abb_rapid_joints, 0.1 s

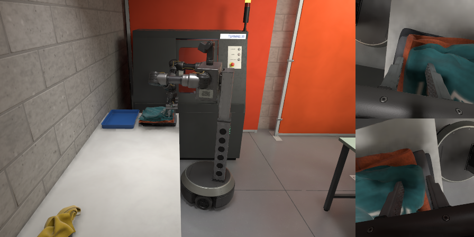R joints 93 10 -119 115 -62 -8 88, 408 -94 91, 0 1 -100, -97 -25 0, 40. L joints 92 7 -119 122 -64 -13 126, 365 92 90, 0 0 -100, 97 25 0, 40. Torso joints 795. Base. Camera -196 2080 934, 23 -89 -39, -97 -25 1
T_ROB_R: MoveAbsJ [93.2,9.9,-118.9,114.8,-62.3,-8.5,87.8], vmax, fine, tool0;
T_ROB_R: g_MoveTo 39.9;
T_ROB_L: MoveAbsJ [92.4,7.4,-119.3,122.4,-63.8,-13.0,125.6], vmax, fine, tool0;
T_ROB_L: g_MoveTo 39.8;
Set_torso [794.9];
Set_base [0.0,0.0,0.0];

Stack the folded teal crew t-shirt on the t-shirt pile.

T_ROB_R: MoveAbsJ [92.2,9.9,-119.4,114.2,-62.0,-9.4,87.3], vmax, fine, tool0;
T_ROB_L: MoveAbsJ [91.3,7.4,-119.7,121.4,-63.5,-13.6,124.7], vmax, fine, tool0;
Set_base [0.1,0.0,0.0];
